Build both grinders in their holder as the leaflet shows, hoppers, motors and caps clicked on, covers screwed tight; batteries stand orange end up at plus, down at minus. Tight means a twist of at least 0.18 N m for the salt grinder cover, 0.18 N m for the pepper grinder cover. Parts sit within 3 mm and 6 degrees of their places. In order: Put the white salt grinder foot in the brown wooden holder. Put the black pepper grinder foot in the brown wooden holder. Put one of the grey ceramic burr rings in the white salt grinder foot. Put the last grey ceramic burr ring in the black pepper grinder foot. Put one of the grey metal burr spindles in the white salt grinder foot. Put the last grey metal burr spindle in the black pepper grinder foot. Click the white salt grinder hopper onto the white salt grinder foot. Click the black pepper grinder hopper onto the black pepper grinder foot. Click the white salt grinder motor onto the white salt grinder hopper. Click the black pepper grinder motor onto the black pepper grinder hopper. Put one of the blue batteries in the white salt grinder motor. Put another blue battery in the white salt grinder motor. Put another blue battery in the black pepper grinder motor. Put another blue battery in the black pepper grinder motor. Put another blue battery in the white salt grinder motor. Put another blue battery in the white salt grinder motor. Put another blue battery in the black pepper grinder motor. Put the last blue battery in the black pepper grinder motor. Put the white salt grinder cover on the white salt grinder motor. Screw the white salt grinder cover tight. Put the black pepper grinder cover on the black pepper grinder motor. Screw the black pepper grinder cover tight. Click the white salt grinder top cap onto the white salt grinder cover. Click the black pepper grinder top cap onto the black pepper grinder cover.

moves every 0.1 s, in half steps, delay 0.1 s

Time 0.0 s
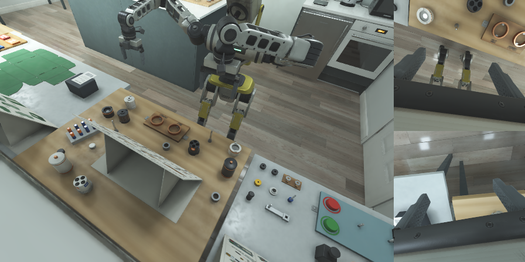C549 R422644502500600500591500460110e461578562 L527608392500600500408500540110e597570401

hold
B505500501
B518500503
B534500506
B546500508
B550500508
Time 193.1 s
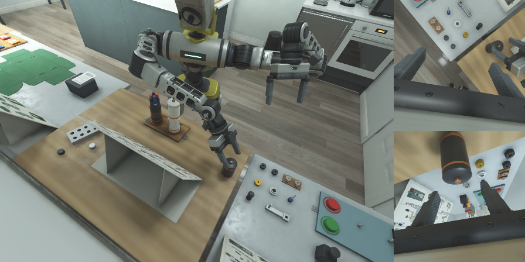C549 R546652346548579461563500577070e460591404 L585604376507588453401500485110e632596432

R500552500e509520498
R500540500
R499526502
R500514500
hold
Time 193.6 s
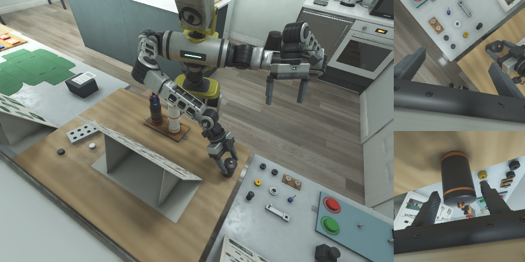C549 R546663346548579461563500577070e461596403 L585604376507588453401500485110e632596432

R500500500
hold
R498498499500500500473
R500500500
hold
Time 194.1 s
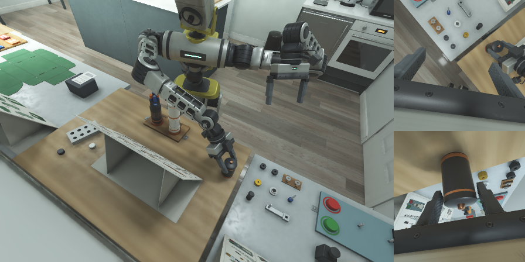C549 R546663346548579461563500577051e461597403 L585604376507588453401500485110e632596432

hold
R500494500500498500500
R497466503500494500500
R492432506500490500500
R478408518500482500500
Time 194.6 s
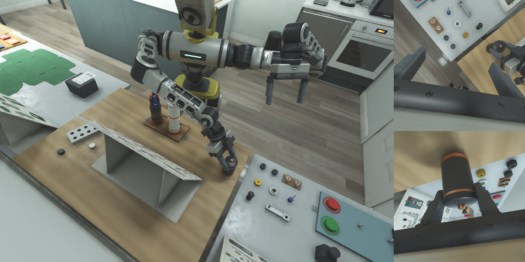C549 R546658346549579462561500579051e460596403 L585604375507588453401500485110e632596432

R463400535502474501500e433452507
R447404547500468500500
R435414556500464500500
R427426562502460501500
R422434567502458501500
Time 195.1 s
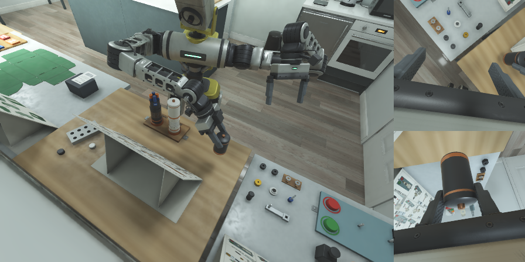C549 R533633358557579476538501593051e441586405 L585604376507588453401500485110e632596432

R419440570500458500500e412498528
R416444573500456500500e419500532
R416446573502456501500e425506534
R413450574502454501500e433508535
R411452574502454501500e439506536
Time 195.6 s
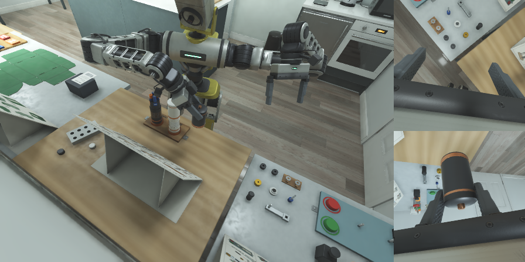C549 R511617377562579500499501600051e418586413 L585604376507588453401500485110e632596432

R409456575502456501500e446508536
R409458575502456501500e449506539
R406462577502458501500e453504540
R405466576502460501500e452508544
R403476575502462501500e453510547
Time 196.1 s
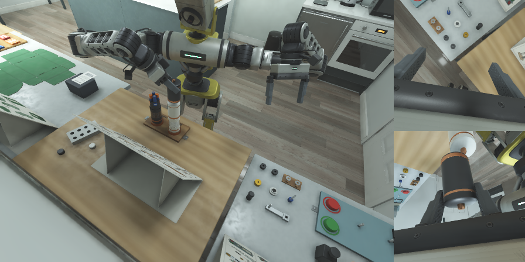C549 R486605397557579524460501592051e403587424 L585604376507588453401500485110e632596432

R405500574502464501500e452522550
R415526569502468501500e453530553
R443550546502476501500e468530538
R471562521502484501500
R490544505501490502500
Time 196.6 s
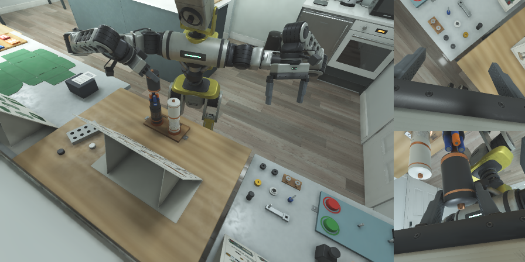C549 R465611413548579539437501577051e391593437 L585604376507588453401500485110e632596432

R498516501
R500502500500500500500
hold
R500502500
R500512500
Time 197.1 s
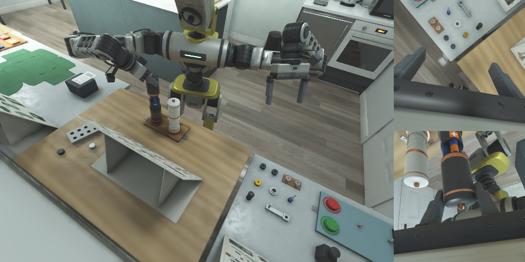C549 R465615414547579540434500575051e390596438 L585604376507588453401500485110e632596432

R500524500498500499500
R498534501495500496500
R496536505493500494500
R497528503
R498516499
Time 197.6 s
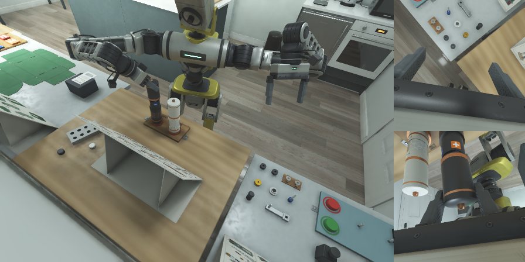C549 R464622414549578538434505575051e388599441 L585604376507588453401500485110e632596432

R502508499500500500500
R502506499
R502506499501500502500
R503508497503500503500
hold
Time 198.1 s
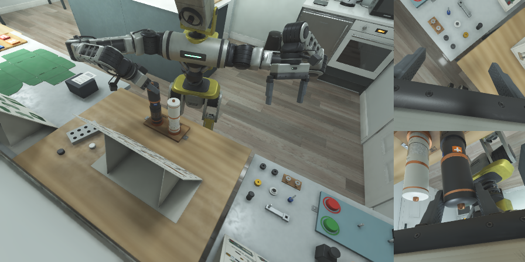C549 R465624414548579538434503575051e388601441 L585604376507588453401500485110e632596432

hold
hold
R500514500502500501500
R500526500503500503500
R500530500
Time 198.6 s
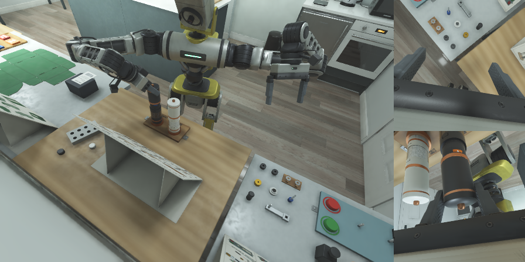C549 R465627414548578540434502576051e388601440 L585604376507588453401500485110e632596432

R500528500
R500522500
R500516500
hold
hold
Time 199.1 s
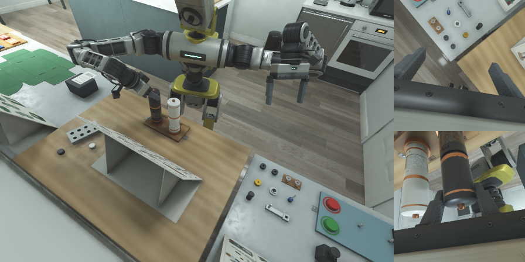C549 R465633414547579540434501575051e388604440 L585604376507588453401500485110e632596432

hold
hold
R500504500500500500515
hold
hold
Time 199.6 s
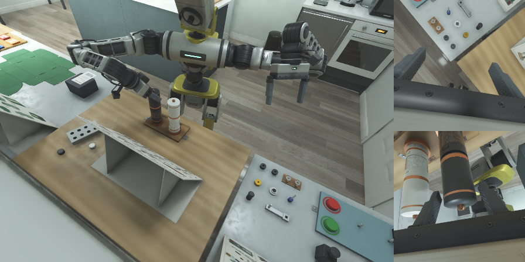C549 R465633414547578540434500575066e388604440 L585604376507588453401500485110e632596432

hold
R500498500498498501500
R498500499485482514500e512480481
R496500499471462529500
R498502499461452532500
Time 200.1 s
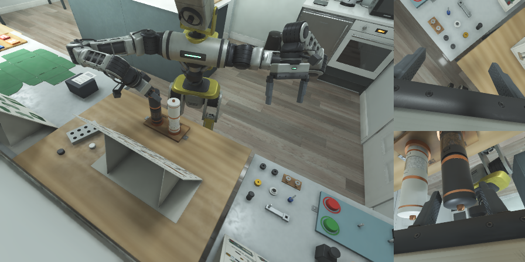C549 R464633414537585538428501569066e389603439 L585604376507588453401500485110e632596432

R499504498457450531500
R497504497453450526500e521464479
R497502497452448521500
R499502498463448512500
R501502498475452505500
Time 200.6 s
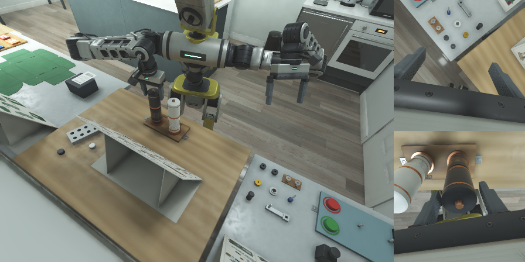C549 R464634413502600507404500527066e395594431 L585604376507588453401500485110e632596432

R500502500489470503500
R500500500
hold
hold
R500500500500500500482
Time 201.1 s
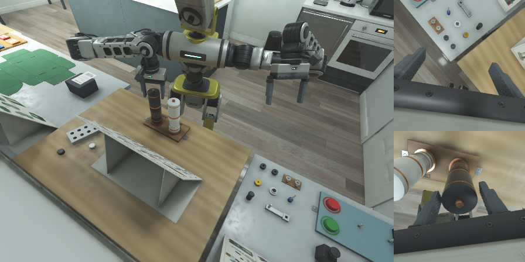C549 R464634413500600500400500509066e396594430 L585604376507588453401500485110e632596432

hold
hold
hold
R500500500500506500500
R500500500500542500500
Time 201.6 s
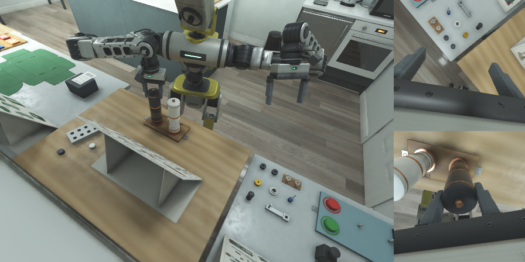C549 R464634413500600500400500509051e396594430 L585604376507588453401500485110e632596432

R500500500500586500500
R500500500500608500500e498480508
R500500500498612499500
R500500500498612499500
R500500500500612500500
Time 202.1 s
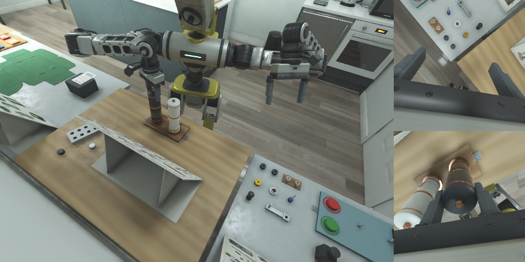C549 R464634413500600500441500581051e395590432 L585604376507588453401500485110e632596432

R501500498500614500500e498480508
R500500500498614499500
R500500500498612499500
R501500498498612499500e500480508
R501500498500612500500
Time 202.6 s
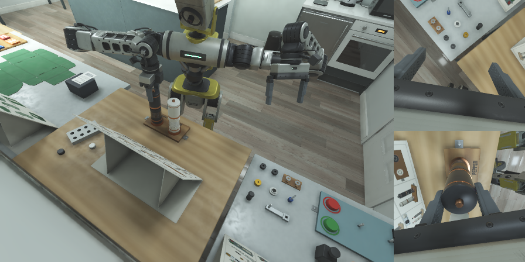C549 R464634413500600500541500591051e395586433 L585604376507588453401500485110e632596432

R500500500500612500500
R500500500498614499500e502482509
R500500500500614500500
R500500500500612500500e503478509
R500500500500612500500
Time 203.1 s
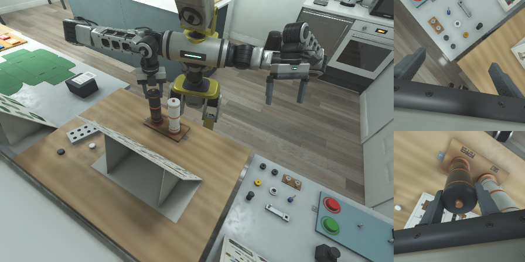C549 R464635413500600500600500509051e395581435 L585604376507588453401500485110e632596432

R500500500500612500500
R500500500500612500500
R500500500500614500500e505476510
R500500500500614500500
R500500500500612500500
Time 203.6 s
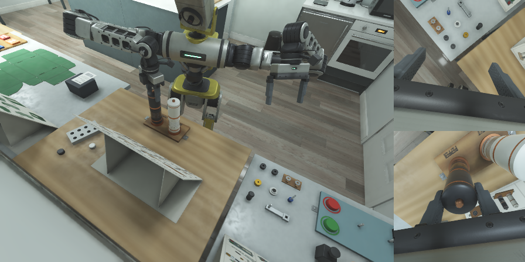C549 R464635413500600500557500418051e396575438 L585604376507588453401500485110e632596432

R500500500500606500500e506476508
R500500500500570500500
R500500500500528500500
hold
hold
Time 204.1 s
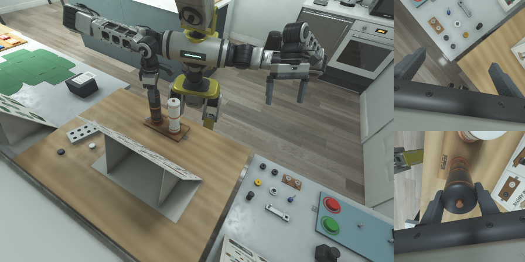C549 R464635413500600500497500400051e397571439 L585604376507588453401500485110e633596432

R500500500500500500514
R500500500500500500511
hold
hold
R500500500500494500500
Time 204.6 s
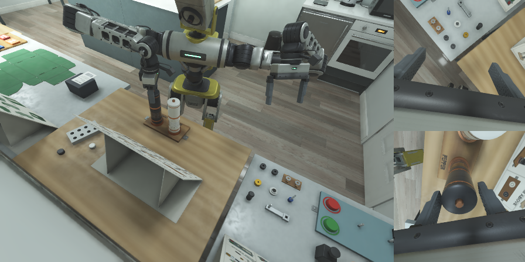C549 R464635413500600500497500400062e397571439 L585604376507588453401500485110e633596432

R500500500500456500500
R500500500500414500500
R500500500500392500500
R500500500500386500500e496520493
R500500500500386500500
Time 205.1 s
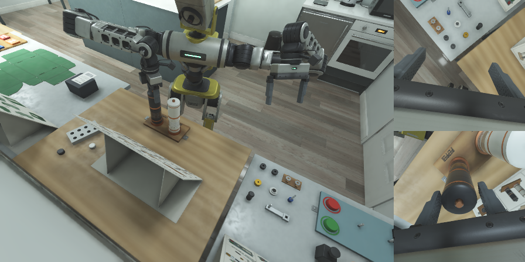C549 R464635413500600500558500418062e396575438 L585604376507588453401500485110e633596432

R500500500500386500500
R500500500499386502500e498516491
R500500500500386500500
R500500500500386500500
R500502500500388500500
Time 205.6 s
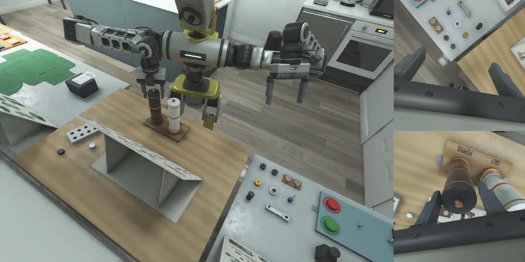C549 R464635413500600500599500511062e395580436 L585604376507588453401500485110e632596432

R500502500499388502500e500514492
R500500500499386502500
R500500500500386500500
R500500500500386500500e500518494
R500500500500386500500
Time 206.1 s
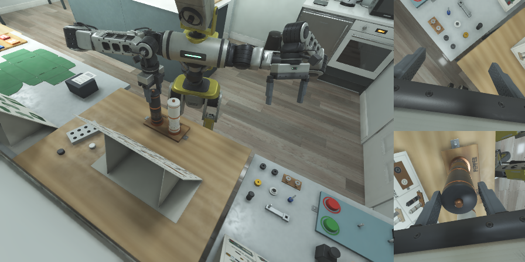C549 R464635413500600500538500592062e395586434 L585604376507588453401500485110e632596432

R500500500500386500500
R500500500499386502500e502514492
R500500500499386502500
R500500500500386500500
R500500500500388500500e499514496
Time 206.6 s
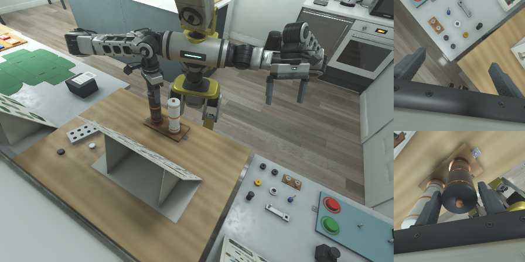C549 R464635413500600500437500578062e395590432 L585604376507588453401500485110e632596432

R500500500500388500500
R500500500500386500500
R500500500500386500500
R500500500500386500500e504512495
R500500500500386500500
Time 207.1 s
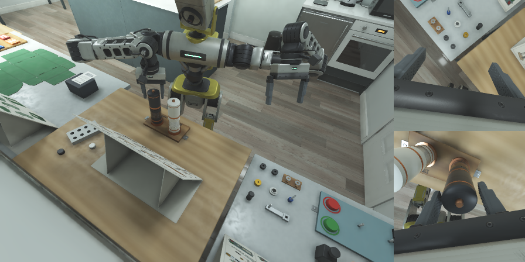C549 R464635413500600500401500483062e395595430 L585604376507588453401500485110e633596432

R500500500500392500500
R500500500500430500500
R500500500500474500500
hold
R500500500500500500500
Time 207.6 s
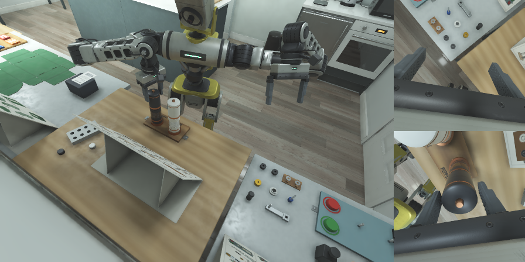C549 R464635413500600500431500428062e396598429 L585604376507588453401500485110e632596432

hold
R500500500500500500486
hold
hold
hold
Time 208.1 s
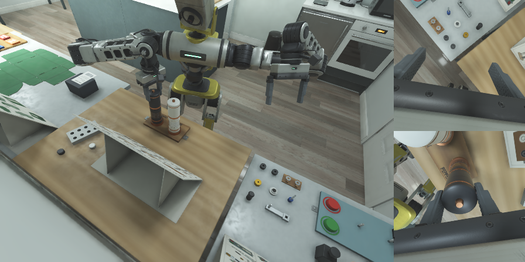C549 R464635413500600500431500427051e396598429 L585604376507588453401500485110e632596432

R500500500500506500500
R500502500500542500500
R500502500500586500500e498484506
R500502500500610500500
R500502500500614500500
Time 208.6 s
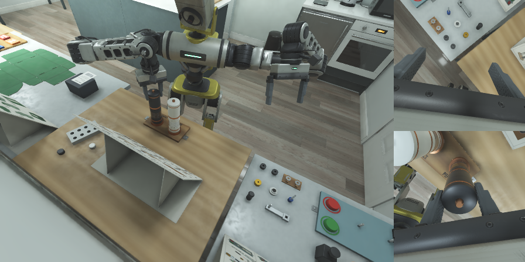C549 R464635413500600500407500463051e396597430 L585604376507588453401500485110e632596432

R500502500500614500500
R500502500500614500500e498478508
R500502500500614500500
R500502500500614500500
R500502500500612500500
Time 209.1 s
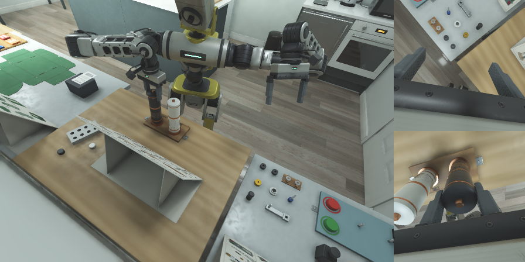C549 R464635413500600500423500563051e395592431 L585604376507588452401500485110e632596432

R500502500500612500500e500480506
R500502500500614500500
R500502500500614500500
R500502500500614500500
R500502500500614500500e500480508
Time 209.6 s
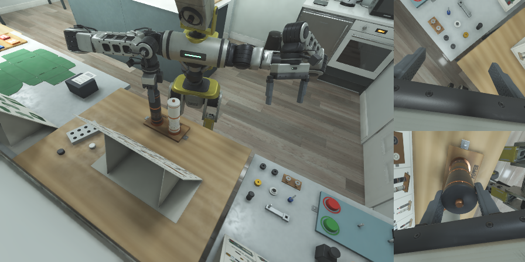C549 R464635413500600500518500598051e395587433 L585604376507588453401500485110e633596432

R500502500500614500500
R500502500500614500500
R500502500500614500500e502478509
R500502500500614500500
R500502500500614500500
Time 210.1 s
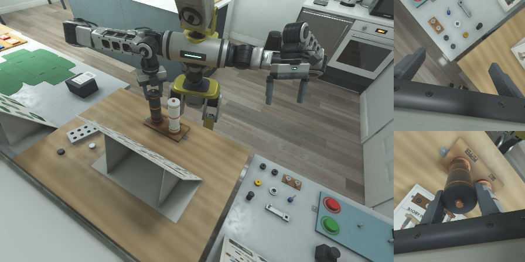C549 R464635413500600500595500532051e395582435 L585604376507588453401500485110e632596432

R500502500500612500500
R500502500500612500500e504480507
R500502500500614500500
R500502500500614500500
R500502500500612500500
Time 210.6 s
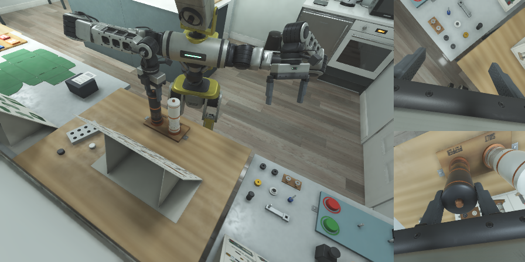C549 R464635413500600500574500433051e396577437 L585604376507588453401500485110e632596432

R500502500500600500500e503478509
R500500500500584500500
R500500500500564500500
R498500499500546500500
R498500499499530502500
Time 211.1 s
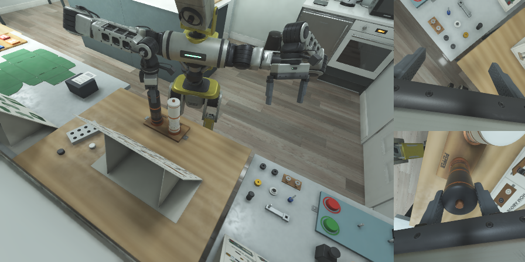C549 R464635413500600500507500400051e397573439 L585604376507588453401500485110e632596432

R500500500499518502500
R502500501500510500500
hold
hold
R500500500500492500500
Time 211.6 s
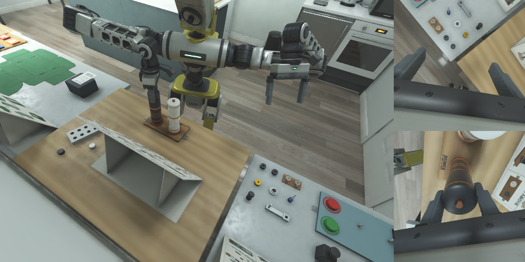C549 R464635413500600500495500400051e397572439 L585604376507588453401500485110e632596432

R500500500500486500500
R498500499500490500500
R498500499500496500500
hold
hold
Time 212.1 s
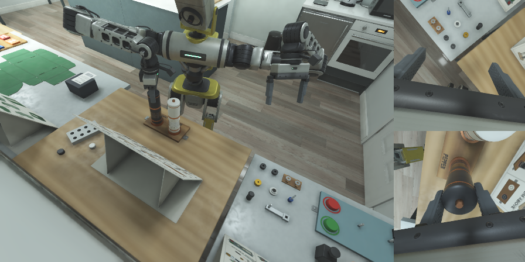C549 R464635413500600500503500400051e397572439 L585604376507588453401500485110e632596432

R500500500500500500514
hold
hold
hold
R500482500
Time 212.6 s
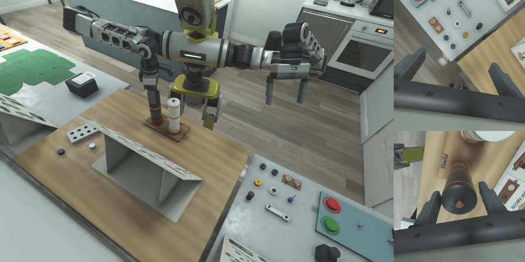C549 R464635413500600500503500400065e397573439 L585604376507588453401500485110e632596432

R502448501
R498432522
R490440562e485476550
R464466579500506500500
R428498568500514500500
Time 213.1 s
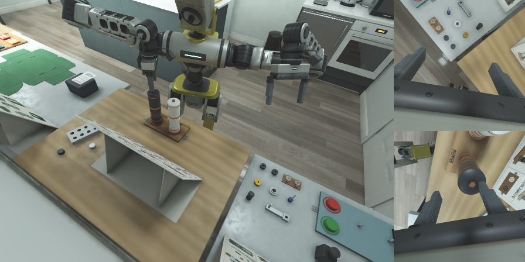C549 R462622421500600500502500400065e396568445 L585604375507588453401500485110e632596432

R400520548500522500500
R387532529502526501500
R386536512502530501500
R385538499502532501500
R385538487501534502500
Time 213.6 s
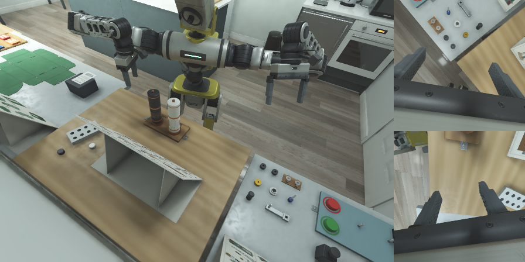C549 R435629430501600500480500402065e380588472 L585604376507588453401500485110e632596432

R386538477501536502500
R399534474501532502500
R426528476499524502500
R449518481499516502500
R467512484499510502500
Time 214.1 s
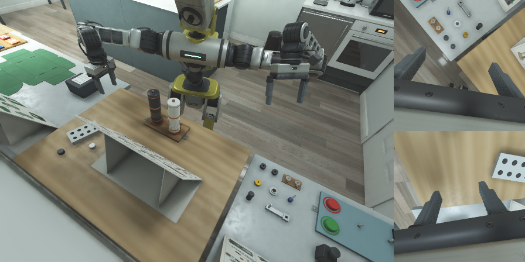C549 R410637425501600500454500411065e379602486 L585604376507588453401500485110e633596432

R475510486499508502500
R477510487499508502500
R466514475499510502500
R445522459500516500500
R433528443500522500500
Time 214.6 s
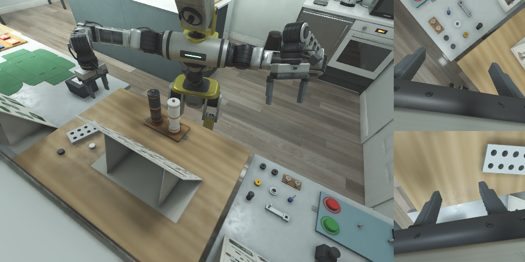C549 R401640419500600500447500416065e379602486 L585604376507588453401500485110e632596432

R435532431500522500500
R445536417499516502500e501468440
R455542405499508502500
R472544398
R493552396
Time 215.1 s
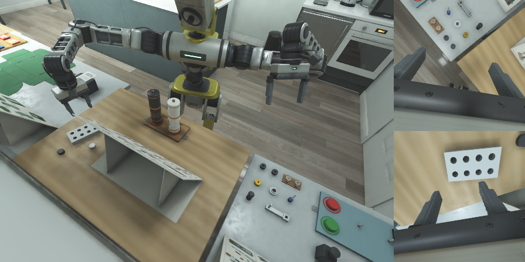C549 R386650398500600501435501424065e379596472 L585604376507588453401500485110e632596432

R516558398
R538564407
R553562428
R559556457e522510446
R546538480e513506470
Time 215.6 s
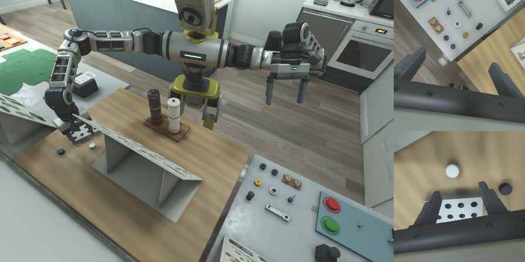C549 R394666375500600501435501424065e386595446 L585604375507588453401500485110e632596432

R523518494e505502491
hold
hold
hold
R500504500500500500479
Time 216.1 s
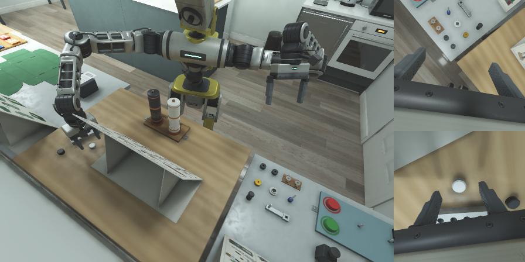C549 R398670373500600500435500424065e387596442 L585604376507588453401500485110e632596432

R500508500
R500516500
R500520500
R500524500
R500524500
